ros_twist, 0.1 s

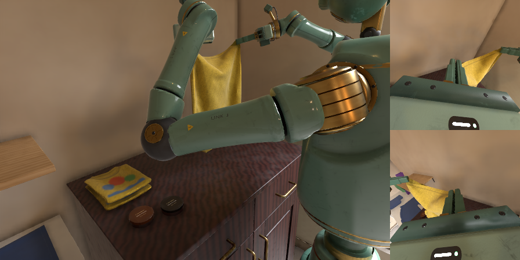R 494 -126 500, 78 58 -23, 60 -80 -1, 3. L 495 140 502, 77 -59 -22, -61 -79 0, 3. Base. Camera -73 672 487, 69 -64 -35, -70 -72 -6

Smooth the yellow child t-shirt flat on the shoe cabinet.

right_twist: {linear: {x: 0.000, y: 0.000, z: 0.000}, angular: {x: 0.00, y: 0.00, z: 0.00}}
right_gripper: {position: 0.005}
left_twist: {linear: {x: -0.002, y: 0.003, z: 0.010}, angular: {x: 0.00, y: 0.00, z: 0.00}}
left_gripper: {position: 0.005}
cmd_vel: {linear: {x: 0.000, y: 0.000}, angular: {z: 0.00}}
